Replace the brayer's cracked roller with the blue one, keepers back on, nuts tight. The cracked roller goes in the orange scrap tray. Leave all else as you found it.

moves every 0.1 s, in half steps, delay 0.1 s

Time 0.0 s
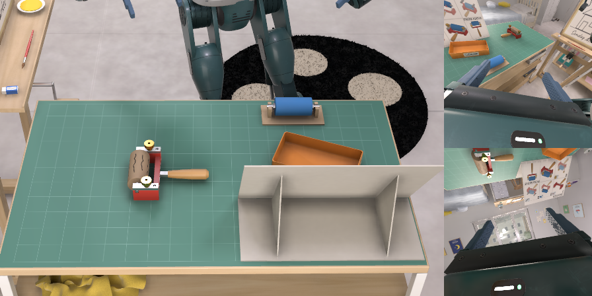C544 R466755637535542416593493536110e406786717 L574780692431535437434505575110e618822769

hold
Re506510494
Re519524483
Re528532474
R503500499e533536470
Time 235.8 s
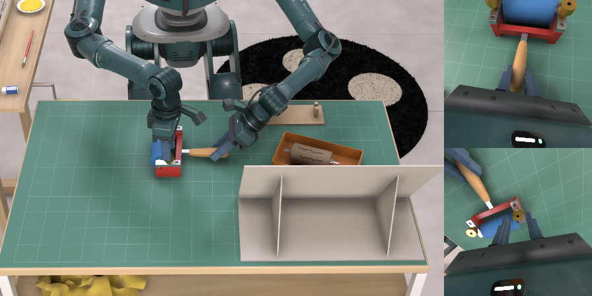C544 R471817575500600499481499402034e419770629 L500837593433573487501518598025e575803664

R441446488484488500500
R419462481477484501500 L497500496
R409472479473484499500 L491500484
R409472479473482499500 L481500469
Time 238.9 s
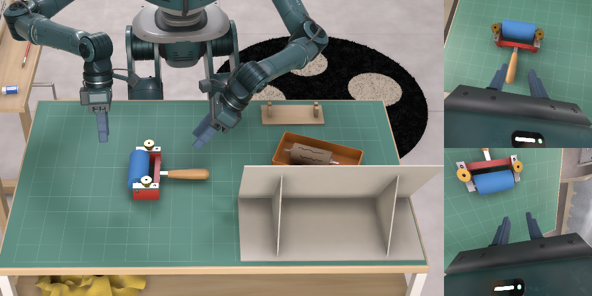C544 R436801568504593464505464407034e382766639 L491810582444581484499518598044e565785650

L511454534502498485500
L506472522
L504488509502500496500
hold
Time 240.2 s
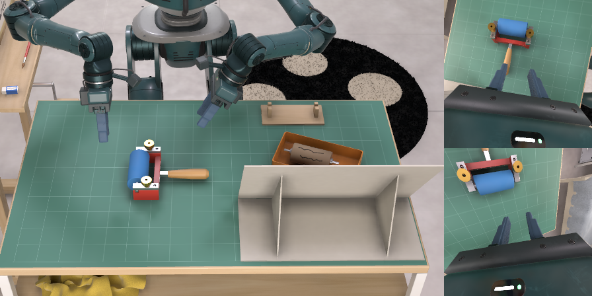C544 R436801568504593464505464407034e382766639 L493803587450585484499518598044e567780650

done
